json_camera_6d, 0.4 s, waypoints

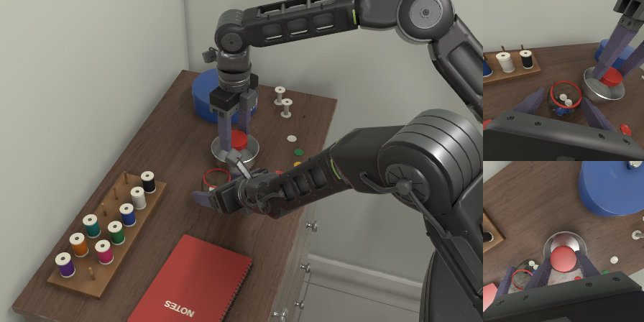R -15 -53 1150, 0 72 69, 59 -56 59, 56. L -52 57 1104, -46 0 89, 82 -39 42, 86. Camera 833, 1 -72 -69
{"right": {"position": [-0.015, -0.053, 1.150], "rotation": [-0.811, -0.404, 0.424, 0.586, -0.558, 0.588], "gripper": 0.056}, "left": {"position": [-0.052, 0.057, 1.104], "rotation": [-0.349, -0.919, -0.183, 0.817, -0.394, 0.420], "gripper": 0.086}}

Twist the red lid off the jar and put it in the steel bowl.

{"right": {"position": [-0.014, -0.023, 1.186], "rotation": [-0.811, -0.407, 0.421, 0.585, -0.559, 0.587], "gripper": 0.066}, "left": {"position": [-0.034, 0.054, 1.069], "rotation": [-0.347, -0.920, -0.184, 0.818, -0.393, 0.421], "gripper": 0.086}}
